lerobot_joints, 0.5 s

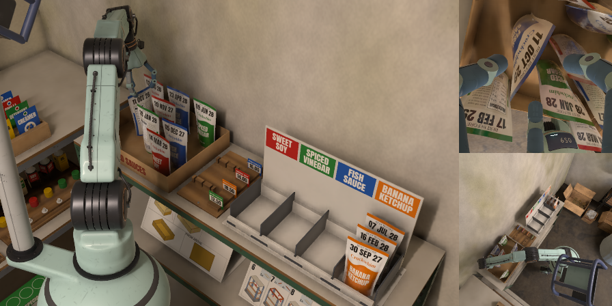R joints -23 42 57 -10 78 140, 580 213 198, 1 -13 -99, -41 -91 11, 64, tips 0 -40 147, 35 20 147, -35 20 147. Torso joints 284. Base. Camera -719 -572 1146, 72 26 -64, 33 -94 -1
{"j1.pos": -23.1, "j2.pos": 41.6, "j3.pos": 56.5, "j4.pos": -10.3, "j5.pos": 77.6, "j6.pos": 139.6, "grip.pos": 45, "thumb_x.pos": 0.0, "thumb_y.pos": -39.9, "thumb_z.pos": 146.9, "index_x.pos": 34.5, "index_y.pos": 19.9, "index_z.pos": 146.8, "middle_x.pos": -34.6, "middle_y.pos": 19.8, "middle_z.pos": 146.8, "t1.pos": 283.8, "forward.pos": 0.0, "left.pos": 0.0, "turn_left.pos": 0.0}

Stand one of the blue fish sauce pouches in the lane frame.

{"j1.pos": -23.0, "j2.pos": 42.5, "j3.pos": 57.5, "j4.pos": -10.3, "j5.pos": 75.7, "j6.pos": 139.8, "grip.pos": 36, "thumb_x.pos": 0.0, "thumb_y.pos": -32.2, "thumb_z.pos": 146.9, "index_x.pos": 28.4, "index_y.pos": 16.3, "index_z.pos": 146.8, "middle_x.pos": -28.5, "middle_y.pos": 16.2, "middle_z.pos": 146.8, "t1.pos": 283.8, "forward.pos": -0.1, "left.pos": 0.2, "turn_left.pos": 0.0}
